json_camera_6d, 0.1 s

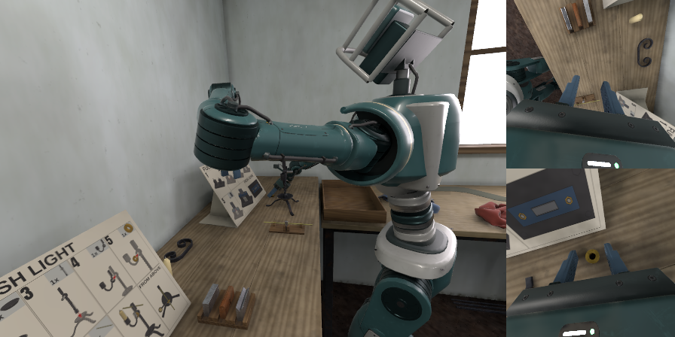R 104 139 1347, -56 69 46, 40 -26 88, 50. L -63 12 672, 8 97 24, -74 -11 66, 40. Base. Camera 498, -7 -97 -25
{"right": {"position": [0.104, 0.139, 1.347], "rotation": [-0.724, -0.677, 0.135, 0.404, -0.258, 0.878], "gripper": 0.050}, "left": {"position": [-0.063, 0.012, 0.672], "rotation": [-0.670, 0.231, -0.706, -0.739, -0.110, 0.665], "gripper": 0.040}, "base": [0.000, 0.000, 0.000]}

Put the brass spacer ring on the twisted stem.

{"right": {"position": [0.105, 0.142, 1.348], "rotation": [-0.724, -0.676, 0.135, 0.405, -0.259, 0.877], "gripper": 0.050}, "left": {"position": [-0.063, 0.012, 0.672], "rotation": [-0.670, 0.231, -0.706, -0.739, -0.110, 0.665], "gripper": 0.040}, "base": [0.000, 0.000, 0.000]}
